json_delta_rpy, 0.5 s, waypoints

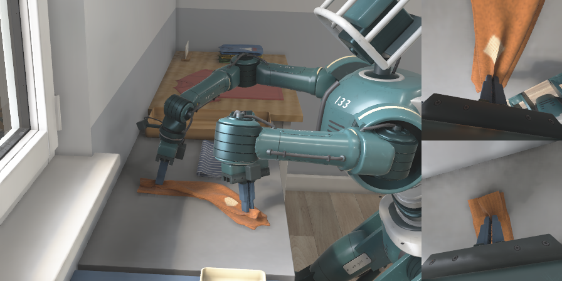R 555 -101 786, 23 -1 -97, 0 -100 1, 4. L 318 31 786, -11 16 -98, -83 -55 0, 4. Base. Camera 356 1307 1461, 4 -93 -37, -100 -6 3

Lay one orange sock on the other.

{"right": {"position": {"x": -1.5, "y": 2.4, "z": -6.2}, "rotation": {"roll": 0.0, "pitch": -0.2, "yaw": -0.1}, "grip": 0.40}, "left": {"position": {"x": -0.6, "y": 2.4, "z": -6.1}, "rotation": {"roll": -1.9, "pitch": -1.1, "yaw": 0.3}, "grip": 0.40}, "base": {"forward": 0.0, "left": 0.1, "turn_left": 0.0}}
